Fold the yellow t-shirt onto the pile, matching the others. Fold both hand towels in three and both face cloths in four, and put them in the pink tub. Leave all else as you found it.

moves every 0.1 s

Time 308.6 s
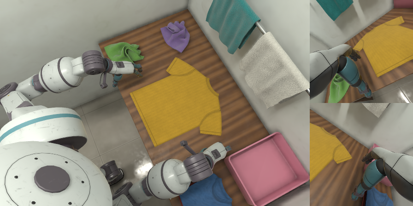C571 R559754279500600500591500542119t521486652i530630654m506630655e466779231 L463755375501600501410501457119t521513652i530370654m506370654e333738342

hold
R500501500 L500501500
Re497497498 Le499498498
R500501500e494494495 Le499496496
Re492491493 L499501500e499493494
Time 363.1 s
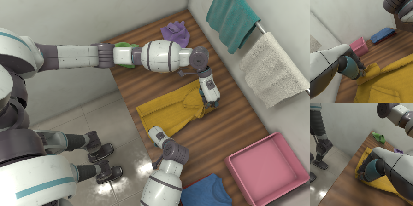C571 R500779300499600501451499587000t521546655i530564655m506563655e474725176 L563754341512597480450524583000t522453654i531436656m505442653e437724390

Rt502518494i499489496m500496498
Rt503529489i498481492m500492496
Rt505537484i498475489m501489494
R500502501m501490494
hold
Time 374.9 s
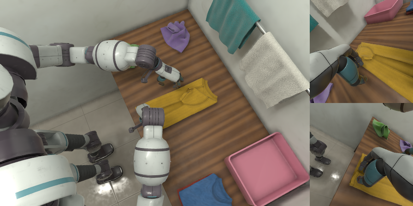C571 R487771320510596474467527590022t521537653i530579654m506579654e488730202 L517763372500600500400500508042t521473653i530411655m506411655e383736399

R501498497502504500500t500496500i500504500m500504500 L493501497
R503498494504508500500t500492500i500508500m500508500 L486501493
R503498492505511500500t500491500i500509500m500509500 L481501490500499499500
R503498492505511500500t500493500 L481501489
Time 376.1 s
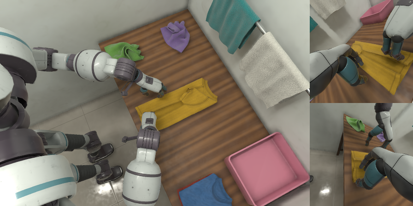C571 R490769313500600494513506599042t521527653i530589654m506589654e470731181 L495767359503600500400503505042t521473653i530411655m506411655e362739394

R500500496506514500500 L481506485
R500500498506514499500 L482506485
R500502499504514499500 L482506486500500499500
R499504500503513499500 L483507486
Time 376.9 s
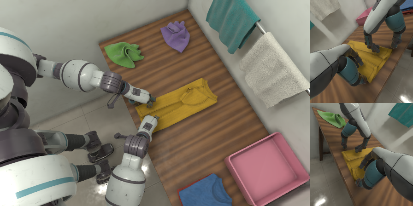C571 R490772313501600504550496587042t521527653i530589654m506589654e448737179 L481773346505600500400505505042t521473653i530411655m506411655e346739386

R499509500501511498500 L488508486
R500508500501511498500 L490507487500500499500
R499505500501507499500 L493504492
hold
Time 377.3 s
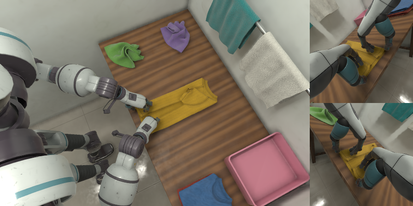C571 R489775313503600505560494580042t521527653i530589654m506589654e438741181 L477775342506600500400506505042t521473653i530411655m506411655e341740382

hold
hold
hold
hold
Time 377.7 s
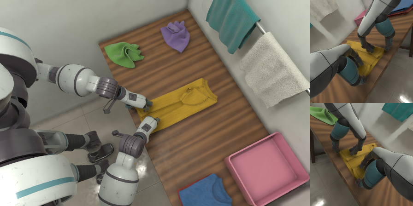C571 R490775313504600505560494580042t521527653i530589654m506589654e438741181 L477775342506600500400506505042t521473653i530411655m506411655e341740382

R499502499 L500503500
R499504499 L500505499
R499506499 L500506499499500501500
R499506500 L500505499
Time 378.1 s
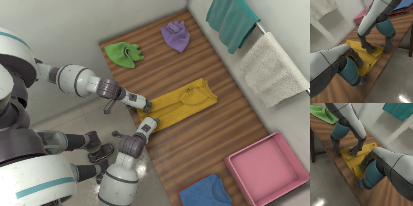C571 R489777312504600505560494580042t521527653i530589654m506589654e437741181 L477777342505600499400505505042t521473653i530411655m506411655e341740382

R499506500499500500500 L500506500
R499506500 L500506499
R500506500 L500506500
R500506500 L500505500
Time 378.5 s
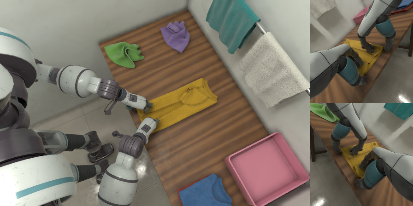C571 R489779312504600504560495580042t521527653i530589654m506589654e437741181 L477779342505600499400505505042t521473653i530411655m506411655e341740381

hold
L500502500
Rm500501500
hold
Rt501502500i500499500m500499500 Lt500498500i500502500m500502500
R501502501t501505500i500496500m500496500 L501502500t500495500i500505500m500505500
R501502502 L502502500i500505500m500505500
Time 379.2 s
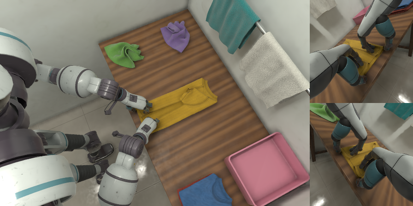C571 R489779312503600504560495580038t521528653i530587654m506587654e437741181 L477779342505600499400505505038t521472653i530413655m506414655e341740381

R502502503i500496500m500496500 L503502500t500495500i500506500m500505500
R503502503t500504500i500496500m500496500 L504502500t500495500i500506500m500505500
R503502503t500504500i500496500m500496500 L504502500t500495500i500506500m500505500
R503502503i500496500m500496500 L503502500t500495500i500506500m500505500
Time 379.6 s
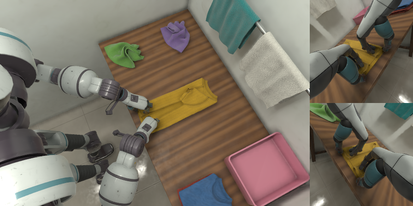C571 R490779313503600504560495580031t521530653i530582654m506582654e437741182 L479779341506600499400506505026t521466653i530420655m506420654e342741381

R503502503t500505500i500496500m500496500 L503502500t500495500i500506500m500505500
R503502503501500500500t500505500i500496500m500496500 L503502500t500495500i500507500m500505500
R503502503t500506500i500496500m500496500 L503502500t500495500i500507500m500505500
R503502503t500506499i500496500m500496500 L503502501t500495500i500507499m500505500
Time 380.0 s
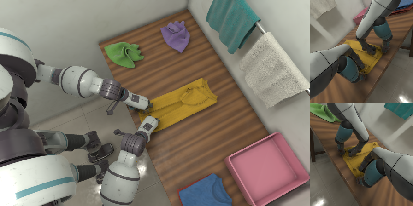C571 R491779314503600504560495580023t521534654i530577654m506577654e438742183 L480779341506600499400506505015t521461654i530426655m506425654e343741381

R502502503t500506499i500496500m500496500 L503502501t500495500i500508499m500505500
R502502503t500506499i500496500m500496500 L503502500t500494500i500507499m500505500
R502501503t500504500i500496500m500496500 L503502500t500494500i500506500m500505500
R502501502t500503500i500496500m500496500 L503502500t500494500i500506500m500505500
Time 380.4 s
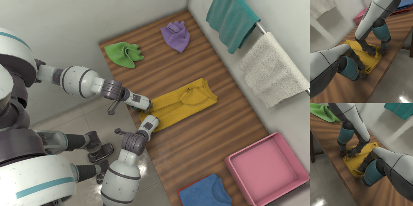C571 R491779316503600504560494580011t521540653i530571654m506572654e439742184 L481779342506600499400506505004t522456654i530433655m506431655e345741381

R502501502t500503501i500496501m500496501 L502502500t500493499i500506499m500505500
R502501502t500504500i500496500 L502502500t499496499i500506499m500505500
Rt500505500i500495500m500496500 Li500503499m500506500
R501502501t500506500i500495500m500495500 Lt500494498m500501499
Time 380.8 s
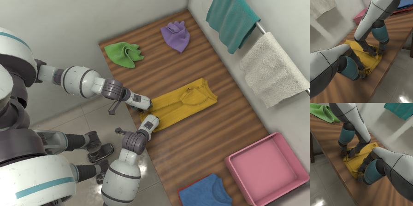C571 R492779316503600505560494580004t522543654i530567655m506568654e439743185 L482779341506600499400506505001t522457655i530436655m506436655e346742380

R501502500t500506500i500495500m500495500 Lt501482494i499510496m500504497
Rt500507499i500494499m500495500 L500503500t502470490i499517493m501507496
Rt500505498i500497499m500499499 Lt504463485i498523490m501510495
Rt501517495i500490496m501495497
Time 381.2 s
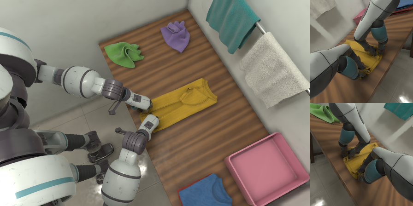C571 R492779316503600505560494580002t522543654i530564655m505566655e439743185 L482779341506600499400506505000t522454654i532437655m506437654e346742380

Rt502529490i499482493m501491496
Rt504537485i498477490m501488495 Lt503464485m501509496
hold
Rm501488494
Li497523489
hold
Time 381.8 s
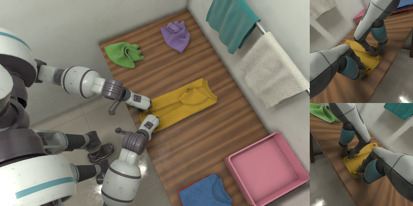C571 R492779316504600505560494580000t522545654i532562655m506565655e439743185 L482779341506600499400506505000t522454654i531437655m506438654e346742380

hold
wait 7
R501501500 L501501502
R506493502499500501500 L505493504501500501500
R511484505498500501500 L510484506501500502500
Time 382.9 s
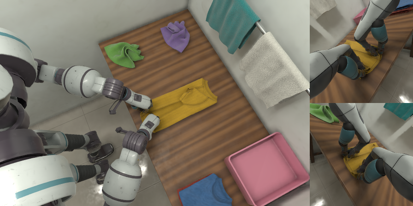C571 R493777317503600504560495580000t522545654i532562655m506565655e440743186 L483777342505600500400505505000t521453654i530436655m506438654e347742381

R516478507498500501500 L515478507500500502500
R516478507498500502500 L516478508500500502500
R517477508 L516478508500500502500
R518476509499500502500 L517477508499500502500
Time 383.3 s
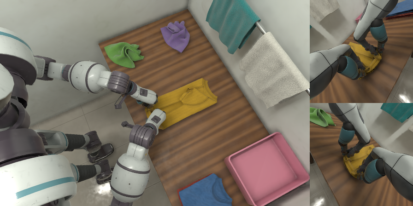C571 R499769319501600502560498580000t522545654i532562655m506565655e449744192 L489769345502600500400502505000t521453654i530436655m506438654e357743384

R520476510499500502500 L519476509499500502500
R522477510499500502500 L521476510498500502500
R523477510500500502500 L522477511498500502500
R523476511500500503500 L523477512499500502500
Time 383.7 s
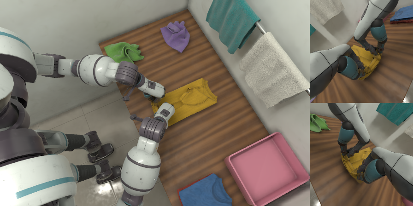C571 R509757324498600501560500580000t522545654i532562655m506565655e460744200 L499757350499600498400500505000t521453654i530436655m506438654e370743387

R523477511 L523478512499500502500
R524478511499500502500 L523478512498500502500
R524479511499500502500 L523480511498500502500
R524480511500500502500 L523481511
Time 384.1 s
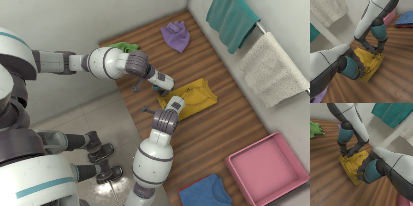C571 R519748329495600500560503580000t522545654i532562655m506565655e471742209 L508748354497600495400497505000t521453654i530436655m506438654e384742390

R523482511500500502500 L523483511499500501500
R522484510500500502500 L522484511499500502500
R522484510500500502500 L522484511
R520487509 L520486510499500501500
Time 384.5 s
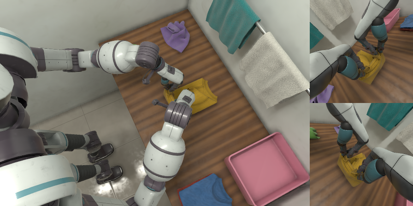C571 R528741333492600500560505580000t522545654i532562655m506565655e480740217 L518741359495600494400495505000t521453654i530436655m506438654e397739392

R513492506 L512492506
R504497502500500500500 L504497502
hold
hold
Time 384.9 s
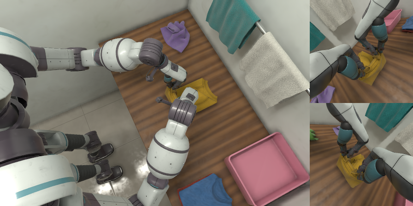C571 R530740334492600500560505580000t522545654i532562655m506564655e483739220 L520740360495600493400495505000t521453654i530436655m506438654e400738393

hold
hold
R501502500 L500502500
R501502500 L500502500
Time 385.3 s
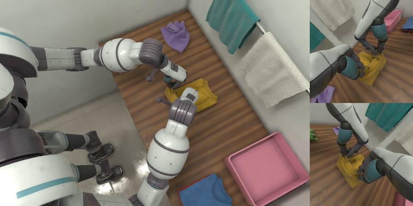C571 R531740334492600500560505580000t522545654i532562655m506564655e483739220 L520740360495600493400495505000t521453654i530436655m506438654e400738393

hold
hold
hold
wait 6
R510505504499500502500 L510505506499500502500
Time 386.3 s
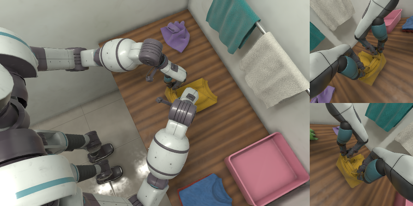C571 R531740334492600500560505580000t522545654i532562655m506564655e483739220 L520740360495600493400495505000t521453654i530436655m506438654e400738393

R520510509498500504500 L519510511498500504500
R526513512498501505500 L525513513498500505500
R526515512498501504500 L526514513498500505500
R526515512497501504500 L526515514499499504500
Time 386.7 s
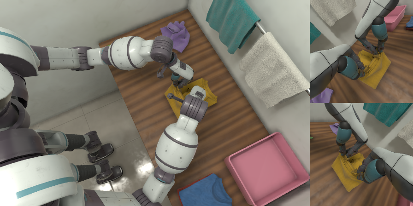C571 R539744337486599498560510579000t522545654i532562655m506564654e487737226 L527745364489599491401489505000t521453654i530436655m506438654e408736393

R526515512497500504500 L525515514499499504500
R527517512498500505500 L526517513498499505500
R528520513498501505500 L527520514498499505500
R528521513497501505500 L528521514498499505500
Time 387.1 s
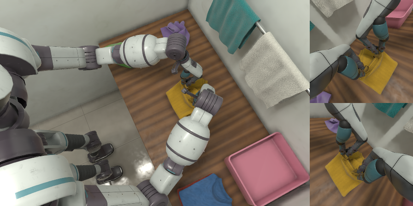C571 R549751342478597494559518579000t522545654i532562655m506564654e493733235 L538751370481597488402482504000t521453654i530436655m506438654e419733392

R527521513497501505500 L527521513498500506500
R525521512497500505500 L525521512498500506500
R524522511496500505500 L523522511499500506500
R523522511496501504500 L522522511499499506500
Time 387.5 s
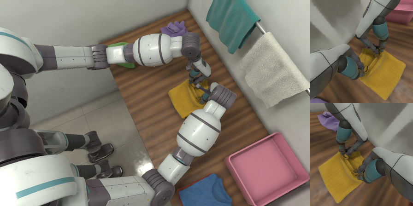C571 R561762348469594488557529577000t522545654i532562655m506564654e499728245 L549762375471594484404471505000t521453654i530436655m506438654e430728390

R521521510497501504500 L521521510499499505500
R518521509497500504500 L519521510499500504500
R516519508497500503500 L516519508499500504500
R510512506 L510512505
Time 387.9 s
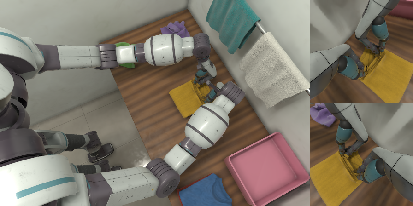C571 R569770352462591483555537575000t522545654i532562655m506564654e504723255 L557771379463591481407464506000t521453654i530436655m506438654e441723387

R504504502500500500500
hold
hold
hold
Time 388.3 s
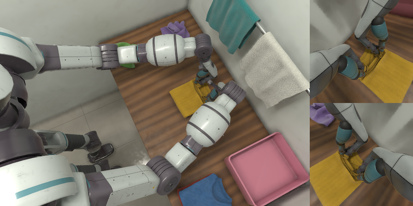C571 R570771352462591483555537575000t522545654i532562655m506564654e504722256 L558772380463591481407463505000t521453654i530436655m506438654e442722387

hold
hold
hold
hold
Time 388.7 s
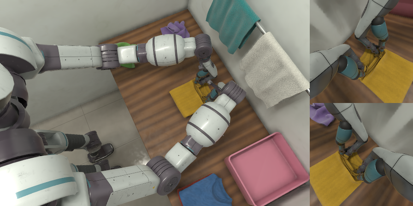C571 R570771352462591483555537575000t522545654i532562655m506564654e504723256 L558772380463591482407464505000t520453654i530436655m506438654e442722387

hold
hold
hold
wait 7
R503501501 L503500502
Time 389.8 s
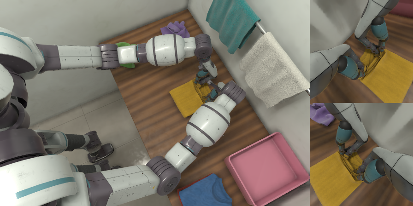C571 R570772352462591483555537575000t522545654i532562655m506564654e504723256 L558772380463591482407464505000t520453654i530436655m506438654e442722387

R506501503 L506501503
R508501504 L508501504
R508501503 L507502504
R507500503 L507501504
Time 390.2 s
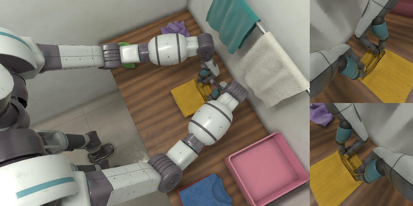C571 R573772354462591483555537575000t522545654i532562655m506564654e506721258 L561772381463591481407463505000t520453654i530436655m506438654e445720387

R507500503 L507500503
hold
hold
L500500500
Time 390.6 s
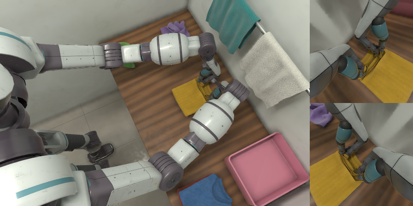C571 R575772354462591483555537575000t522545654i532562655m506564654e506719260 L563772382463591481407463505000t520453654i530436655m506438654e446719386

hold
hold
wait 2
R501500501m500490495 L501500501i498523490
R502500501t502524491i497490496m500497497 Lt504477491i499513494m500502497
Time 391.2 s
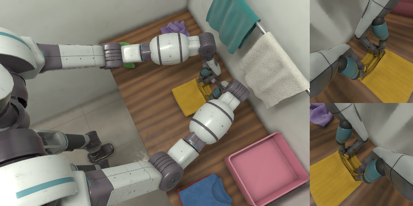C571 R575772354462591483555537575000t522545654i532562655m506564654e507719260 L563772382463591482407464505000t520453654i530436655m506438654e447719386

Rt501505497i498508500m500508499 L502500501t502496497i499494500m500491499
R502500500t500493499i499515500m500514500 Lt501509499i499485500m500487500
R502499501t500490499i499517500m500514500 L502500500t502512500i499487499m500485501
R502499501t500488501i499514499m500510501 L502500501t501513501i500487499m500489501
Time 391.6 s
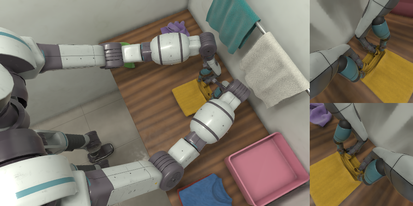C571 R576772355462591483555537575009t522544653i530572655m506574654e507719261 L563772382463591482407464505008t521455652i530428655m506427654e447719386

R504500502502501498500t500495501i499505500m500503501 L504500502501499498500t500505501i500495500m500495501
R507502503503501495500 L506501504501499495500t500501500i500499500
R508502503504501494500t500501500i500498500 L507502504501499493500m500501500
R508500503505502494500 L508501505502499492500
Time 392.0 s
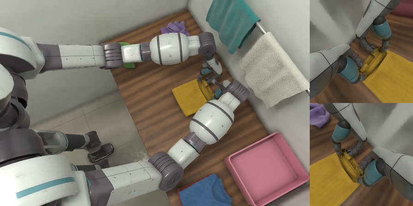C571 R578773356466593486557532576024t521536654i529580655m506580655e506720260 L566773383467593482405468504024t522464653i530420655m506420655e446719386

R509500503506502494500 L508500505502499492500
R510501503506501493500 L509500505502498491500
R512499503505501492500 L510499507502498491500
R513498504505502492500 L511498508502499491500
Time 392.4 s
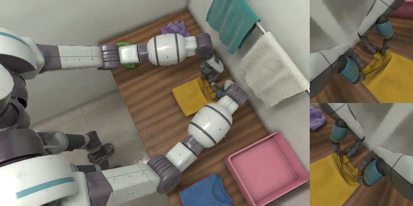C571 R582773357475597494561521576022t521537653i529579654m506580655e505722257 L570773386479597484402479501023t522463653i530421654m506420655e443722386

R512496503506502493500 L510496508502499491500
R509495502505501493500 L507496506502499491500
R506492499504501493500 L503492505503499492500
R502488496503500494500 L499488504503499494500
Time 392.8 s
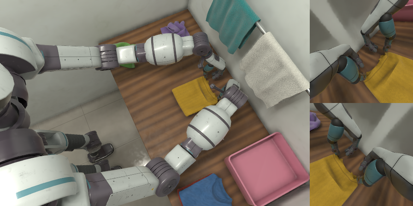C571 R588771359485599501564509576022t521537653i529579654m506580655e503724254 L574771389492599487400492499023t522463653i530421654m506420655e440724387

R501484493502500495500 L496484505503499496500
R500482492501500496500 L494482505502500497500
R499479491501501496500 L492478505502500497500
R498479490501501497500 L491479505502500497500
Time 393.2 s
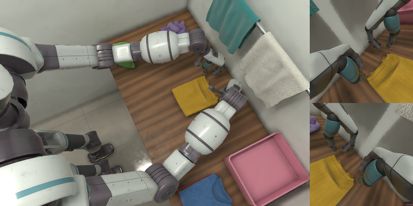C571 R588764356492600504565502576022t521537653i529579654m506580655e502726249 L573764391498600491400498498023t522463653i530421654m506420655e435725390

R498486493500500498500 L494486503
hold
L500501500
hold
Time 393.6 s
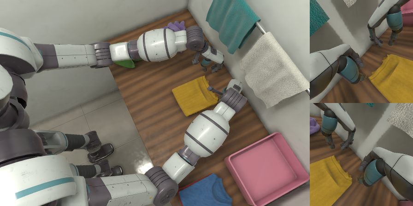C571 R588759354495600505565500576022t521537653i529579654m506580655e502726246 L571759392500600493400500498023t522463653i530421654m506420654e433725391

hold
R500499500
R500498500 L499499499
R500498500 L500498500
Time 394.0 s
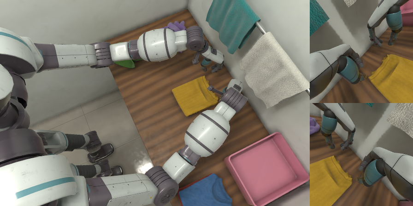C571 R588759354495600504565500576022t521537653i529579654m506580655e502726246 L571759392500600493400500498023t522463653i530421654m506420654e433725391

L500499500
hold
hold
hold
